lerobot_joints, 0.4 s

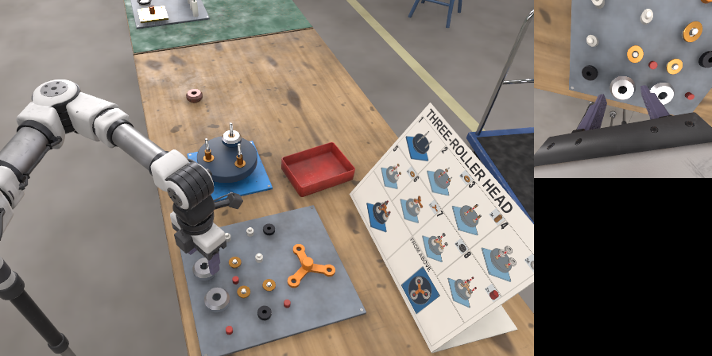R joints -86 90 91 129 91 89 92, 585 137 55, 0 0 -100, 71 -71 0, 61. Torso joints 632. Base. Camera 706 -386 842, 2 69 -72, 100 -2 1
{"j1.pos": -86.3, "j2.pos": 89.9, "j3.pos": 90.9, "j4.pos": 129.5, "j5.pos": 90.9, "j6.pos": 89.4, "j7.pos": 91.7, "grip.pos": 55, "t1.pos": 631.7, "forward.pos": 0.0, "left.pos": 0.0, "turn_left.pos": 0.0}

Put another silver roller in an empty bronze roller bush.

{"j1.pos": -86.3, "j2.pos": 88.6, "j3.pos": 94.0, "j4.pos": 129.3, "j5.pos": 93.8, "j6.pos": 87.9, "j7.pos": 91.7, "grip.pos": 55, "t1.pos": 631.7, "forward.pos": 0.0, "left.pos": -0.1, "turn_left.pos": 0.0}
